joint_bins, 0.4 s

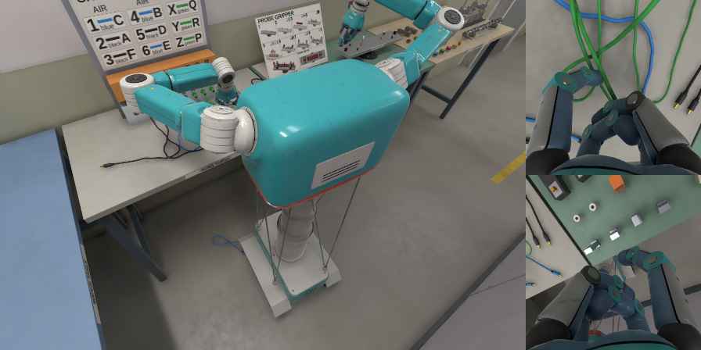R joints 62 95 -36 113 -75 94 19, 401 -404 1118, 19 7 -98, -92 -33 -20, 0, tips 0 18 95, 15 0 123, 0 -16 67, -15 0 123. L joints 77 48 -75 116 -118 74 66, 467 110 933, 38 -15 -91, 85 -33 41, 0, tips 0 -18 96, 23 0 123, 0 16 67, -23 0 123. Torso joints 445. Base. Camera -424 404 1597, 55 -29 -78, -45 -89 1

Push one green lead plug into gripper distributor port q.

130 128 128 127 128 130 128 0 128 128 128 128 128 128 128 128 128 128 128 128 138 141 132 164 122 152 183 0 128 128 128 128 128 128 128 128 128 128 128 128 126 128 128 128
